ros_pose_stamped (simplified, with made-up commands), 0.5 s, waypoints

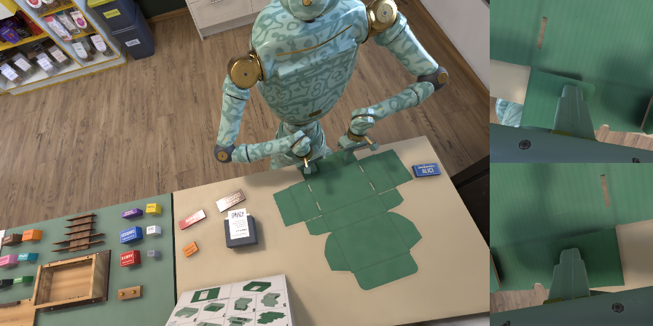R 339 -88 32, 26 24 -94, 0 -97 -25, 0. L 345 64 32, 25 -24 -94, 2 -97 25, 0. Base. Camera 687 -324 1061, -43 -3 -90, 31 93 -19
right_pose: {position: {x: 0.3394, y: -0.0876, z: 0.0320}, orientation: {x: -0.984, y: 0.014, z: -0.128, w: 0.125}}
right_gripper: {position: 0.0000}
left_pose: {position: {x: 0.3455, y: 0.0638, z: 0.0316}, orientation: {x: 0.984, y: 0.024, z: 0.124, w: 0.124}}
left_gripper: {position: 0.0000}
base: {forward: 0.0000, left: 0.0000, turn_left: 0.000}

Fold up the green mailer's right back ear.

right_pose: {position: {x: 0.4269, y: -0.1347, z: 0.0425}, orientation: {x: -0.986, y: 0.009, z: -0.144, w: 0.085}}
left_pose: {position: {x: 0.4430, y: 0.0686, z: 0.0369}, orientation: {x: 0.984, y: 0.024, z: 0.124, w: 0.125}}
left_gripper: {position: 0.0003}
base: {forward: -0.0007, left: 0.0004, turn_left: 0.000}
